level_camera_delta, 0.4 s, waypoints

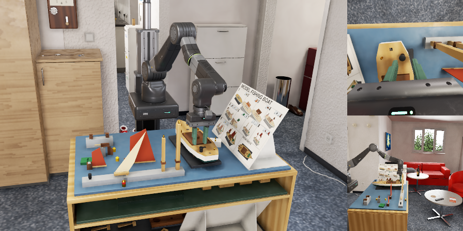R 122 576 1237, -1 100 -4, -95 -2 -32, 34. Base. Camera 713, 1 35 94, 100 -3 0

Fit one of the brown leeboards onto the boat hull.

R358477552502502500500 B500500500
